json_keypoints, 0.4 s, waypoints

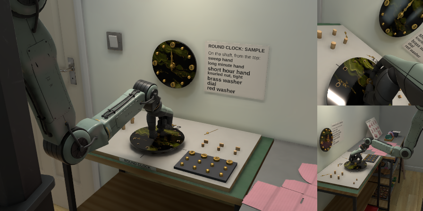R 594 -176 898, 0 0 -100, 97 -24 0, 8, tips 21 36 129, 24 73 130, 8 54 76, -13 52 68. Base. Camera -572 -467 1517, 90 22 -38, 23 -97 -2
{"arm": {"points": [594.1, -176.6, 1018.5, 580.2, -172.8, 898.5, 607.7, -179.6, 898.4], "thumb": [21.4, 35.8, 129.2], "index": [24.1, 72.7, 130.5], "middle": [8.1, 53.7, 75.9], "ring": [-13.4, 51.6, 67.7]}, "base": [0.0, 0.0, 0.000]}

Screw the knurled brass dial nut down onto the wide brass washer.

{"arm": {"points": [592.3, -176.8, 1016.5, 584.1, -170.5, 896.5, 599.9, -182.8, 896.4], "thumb": [22.9, 42.3, 126.1], "index": [25.8, 65.6, 127.3], "middle": [8.1, 53.7, 75.8], "ring": [-13.4, 50.7, 67.3]}, "base": [0.3, 0.0, 0.000]}
